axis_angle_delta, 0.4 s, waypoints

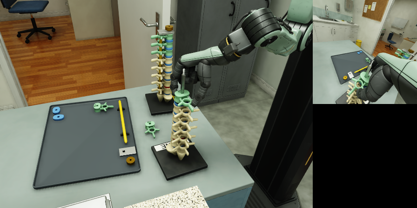R 497 80 272, 32 13 -94, 47 -88 3, 34, tips 19 19 149, 19 90 150, 8 54 76, -14 51 68. Base. Camera 766 610 686, -26 -75 -60, -95 32 0

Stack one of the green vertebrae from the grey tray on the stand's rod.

position: 0.0 0.0 -0.4; rotation: 0.09 -0.61 0.79 0.1; gripper: 1.9; thumb: 0.3 1.7 -0.2; index: 0.2 -1.6 -0.3; middle: 0.0 -0.1 0.1; ring: 0.0 0.0 0.0
base: 0.0 0.0 0.0
